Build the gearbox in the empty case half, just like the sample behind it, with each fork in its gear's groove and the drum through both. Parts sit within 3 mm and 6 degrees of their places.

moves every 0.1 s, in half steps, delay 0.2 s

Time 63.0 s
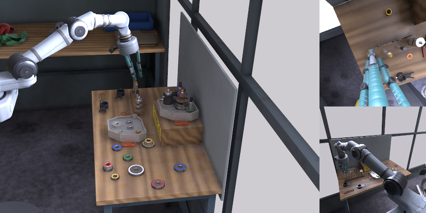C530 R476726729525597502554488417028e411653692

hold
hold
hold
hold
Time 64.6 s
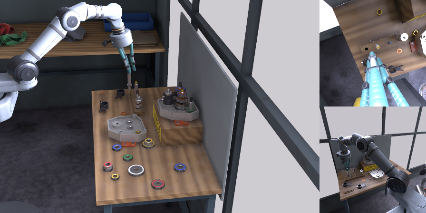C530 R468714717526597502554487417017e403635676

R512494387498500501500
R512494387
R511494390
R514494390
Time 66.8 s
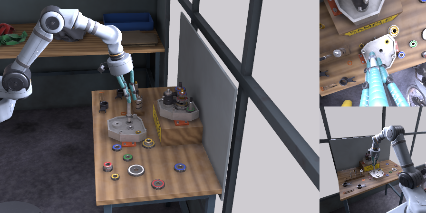C530 R474717649525597501554487417017e402625636

R497522500502500499500
R497522500
R497518500
hold
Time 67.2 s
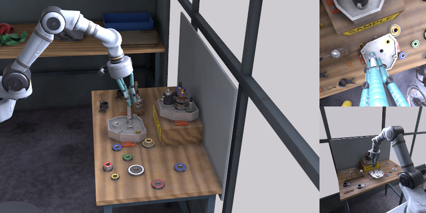C530 R474721650526597502554487417017e403626636

hold
hold
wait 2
R497498500500500500500
hold
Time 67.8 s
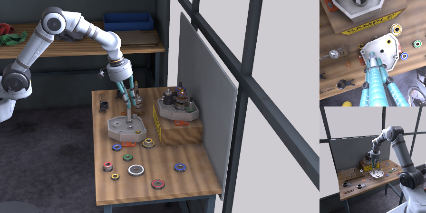C530 R474723649526597502554487417017e403626636

hold
R498500501500500500510
R498500501500500500508
hold
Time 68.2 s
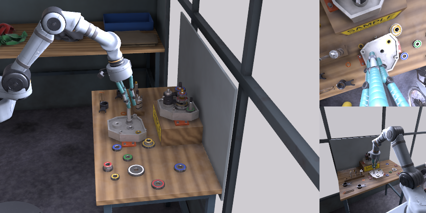C530 R474723650526596502554487417021e403626636

hold
R502496499
R500476500
R500456503
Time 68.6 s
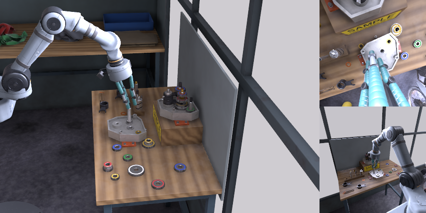C530 R474722650526596502554487417025e403626636

R500450521498498501500
R501458544498494501500
R505480577498490504500
R505504598497486505506
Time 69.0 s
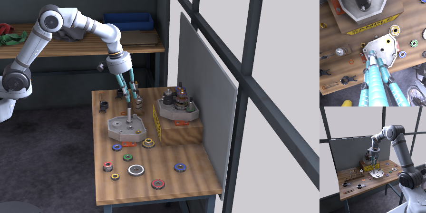C530 R474713654526597502555487418025e400625638

R504518607497486505500
R504518607500486506500
R504516607500486506500
R504516607500484503500
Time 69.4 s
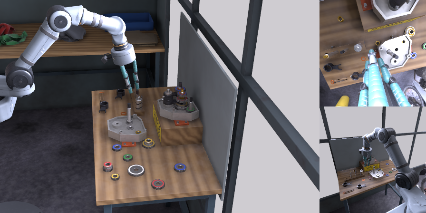C530 R475715676521598503564489424031e406630652

R504516610500484503500
R504516607501486504500
R504514597501486504500
R503512584500488503500
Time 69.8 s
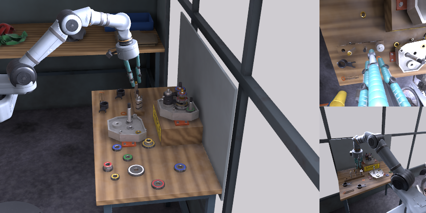C530 R476718700517598505573491432031e412640668

R504508563501492502500
R504506541500494500500
R504504520500496500500
R502502511
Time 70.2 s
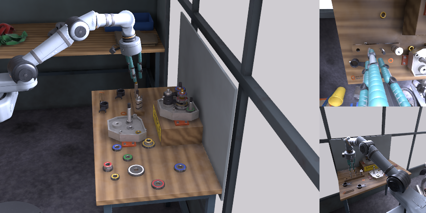C530 R476720714514599505578492438031e416650680

hold
hold
hold
hold
hold
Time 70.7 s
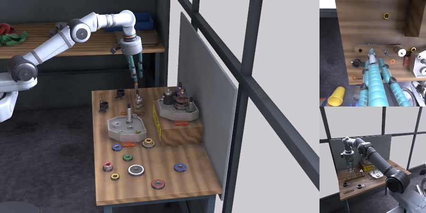C530 R477721716514599506578493438031e416652681

R501512502
R504526502
R507532502
R507532502
R504528502
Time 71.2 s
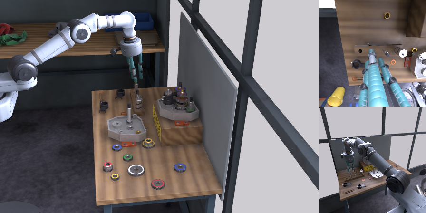C530 R477724716514599506578493438031e417654681

R501526502
R503520503
R504512502
hold
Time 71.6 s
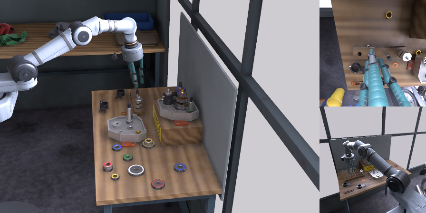C530 R478730716514599506578493438031e418656681

R500500500
R500500500500500500481
hold
hold
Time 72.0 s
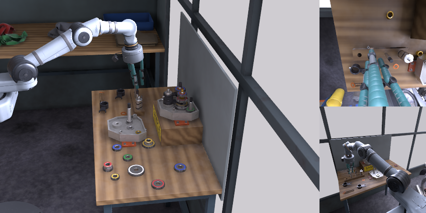C530 R478731716514599506578493438031e418656681

hold
hold
hold
hold
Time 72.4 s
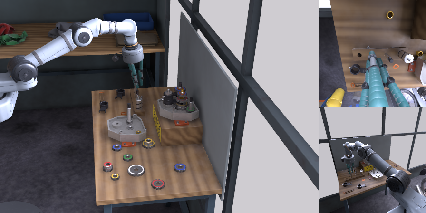C530 R478731716514599506578493438021e418656681

hold
R500496500
R500474500
R499448498
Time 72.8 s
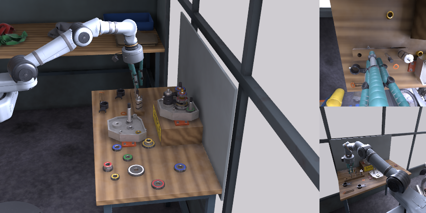C530 R478731716514599506578493438021e418656681

R493430498
R486426493
R472442479
R458462463500500500500
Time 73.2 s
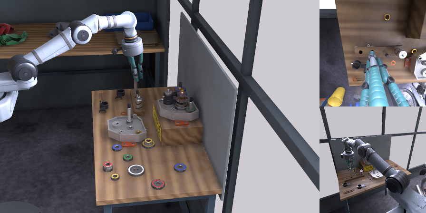C530 R477718716514599506578493438021e416653682

R459468440
R475464416e475442424
R494464400
R507466391
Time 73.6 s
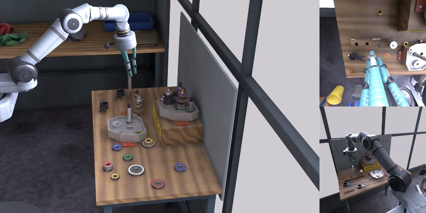C530 R470709701515599506578492438021e408636669

R511466393
R511464393
R512464395
R513466392
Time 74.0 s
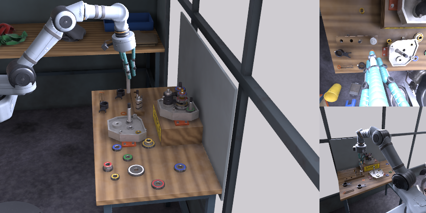C530 R472702678514599506578493438021e406630654

R512466395
R514466393
R512474397
R510496402
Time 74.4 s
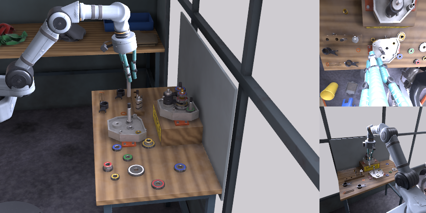C530 R475694654514599506578493438021e406628641

R509528421
R507568449
R505590478
R500594494
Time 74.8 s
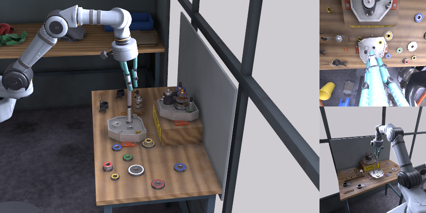C530 R476701640514599506578493438021e407629631

R498580501
R498558501
R498536501
R497520503
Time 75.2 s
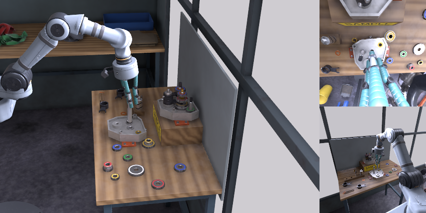C530 R477719639514599506578492438021e409631630

R498508501
hold
hold
hold
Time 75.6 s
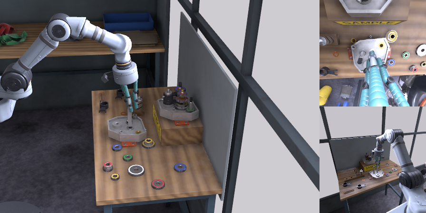C530 R476721639514599506578492438021e410631630

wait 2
R500502500
R503506500
R503510500
R500514500
R498520501
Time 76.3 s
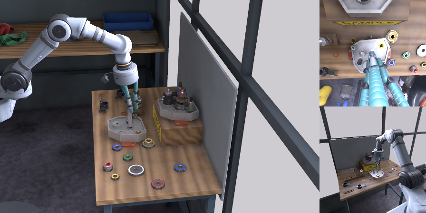C530 R477723639514599506578492438021e410632630

R498524501
R498524501
R498518501499500498500
R498508501
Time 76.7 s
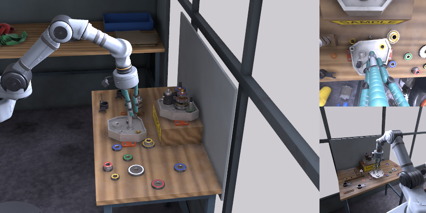C530 R477728639514599506578492438021e412633630

R499502498500500500500
hold
R500498500
R500500500500500500510
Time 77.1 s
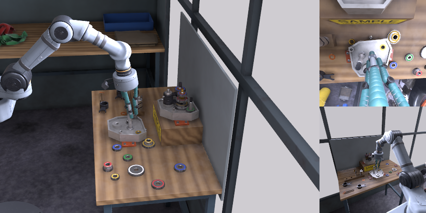C530 R477729639515599505578492438021e412633630

R500500500500500500508
hold
R500500500
R500496500
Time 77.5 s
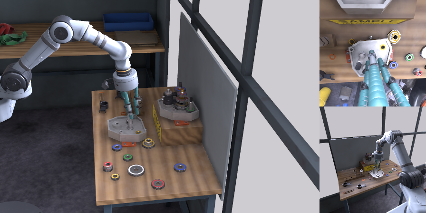C530 R477729639515599506578492438029e412633630

R498478501
R498456501
R501438504
R500436513
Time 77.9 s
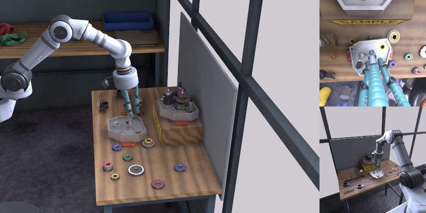C530 R477722639515599506578492438029e410632630

R503456540498500501500
R503484568498500501497
R504504591500500503500
R505512601500500503500
